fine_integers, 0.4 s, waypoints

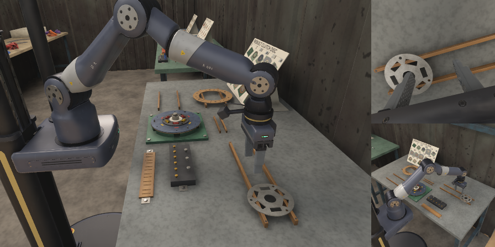R 600 -265 93, 0 1 -100, 0 100 1, 66. Base. Camera 386 -814 498, 6 89 -46, 100 -8 -3
59992,-26533,9264,-28,31375,105,6588,0,0,0

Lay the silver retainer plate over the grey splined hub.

63312,-33122,6435,-23,31343,30,6588,6,-1,-2
